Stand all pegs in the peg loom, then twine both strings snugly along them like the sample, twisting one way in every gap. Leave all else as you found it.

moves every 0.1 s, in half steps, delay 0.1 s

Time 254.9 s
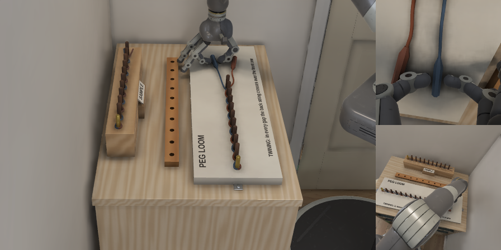C538 R530756666500600500402500480026t500473658i530616664m500523660r470616664e602633624

R501442496i500508494r500507494
R502430489500492500500i500506496r500505496
R503430481498482499500
R502436476498466499500r500502498
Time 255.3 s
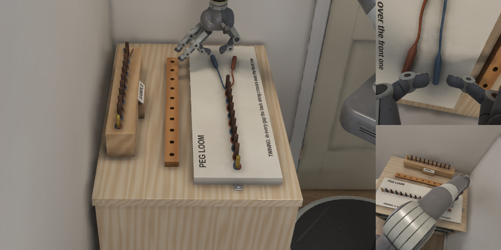C538 R530744664500600501403500476029t500473658i530624657m500525660r470623658e606629621

R505440473500450500500i500501499
R507440467500438500500
R508438460500434497500
R508450444500440497500
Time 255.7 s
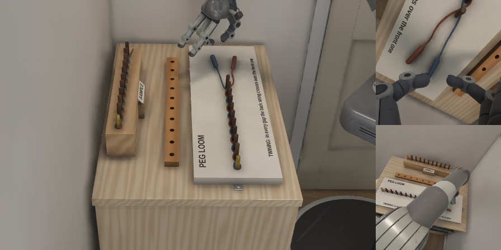C538 R531730657499600500420500440029t500473658i530623659m500525660r470624657e613623618

R506466426498448499500
R506482407498458499500
R505496396500466500500
R506504389500470500500
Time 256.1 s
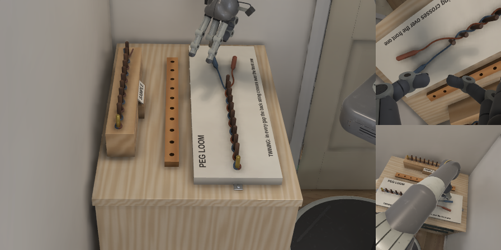C538 R533723639500600500448500415029t500473658i530623659m500525660r470624657e619617611

R504504388498470499500
R506504389498470499500
R506504389500470500500
R506504389500470500500
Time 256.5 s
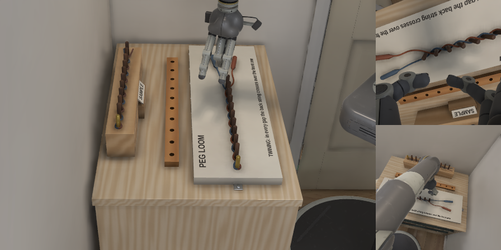C538 R534725615500600500469500405029t500473658i530623659m500525660r470624657e622614604

R504502388498470499500
R503504389498472499500
R505504396498472499500
R505502417497478500500
